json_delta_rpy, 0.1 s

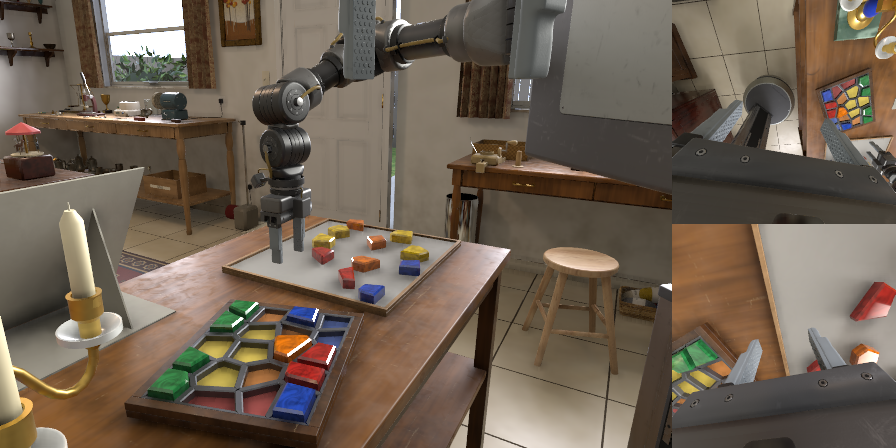R 440 -471 79, 1 0 -100, -63 -78 0, 66. L 401 148 419, 0 0 -100, 49 -87 0, 110. Base. Camera 506 419 406, -17 -94 -29, -98 18 0

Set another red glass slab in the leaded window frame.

{"right": {"position": {"x": -7.6, "y": -11.2, "z": -0.4}, "rotation": {"roll": -0.1, "pitch": 0.2, "yaw": -7.9}}}
